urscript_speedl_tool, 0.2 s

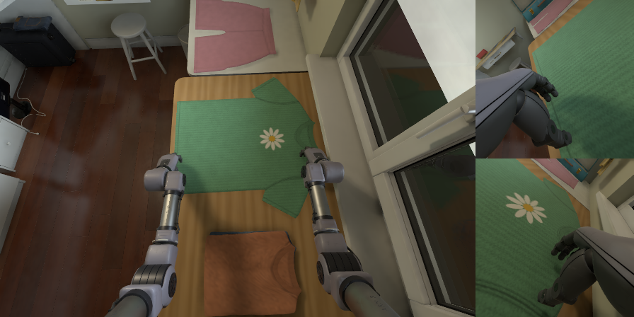R 304 888 321, 0 100 0, -4 0 100, 68, tips 15 5 125, 24 88 126, 5 88 125, -15 89 122, -36 85 110. L -267 887 293, 0 100 0, 5 0 -100, 67, tips 15 -5 124, 24 -88 125, 5 -88 125, -15 -89 122, -37 -89 109. Base. Camera 921, 0 93 36, 100 0 0

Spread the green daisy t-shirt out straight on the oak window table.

speedl(in_tool([0.000, 0.016, 0.048, 0.00, 0.00, 0.00]), a=5) # right
rq_move(75) # right
set_thumb([0.000, 0.000, 0.000]) # right
set_index([0.000, 0.000, 0.000]) # right
set_middle([0.000, 0.000, 0.000]) # right
set_ring([0.000, 0.000, 0.000]) # right
set_little([0.000, 0.000, 0.000]) # right
speedl(in_tool([-0.001, -0.005, 0.048, 0.00, 0.00, 0.00]), a=5) # left
rq_move(75) # left
set_thumb([0.000, 0.000, 0.000]) # left
set_index([0.000, 0.000, 0.000]) # left
set_middle([0.000, 0.000, 0.000]) # left
set_ring([0.000, 0.000, 0.000]) # left
set_little([0.000, 0.000, 0.000]) # left
set_base([0.000, 0.000, 0.00])
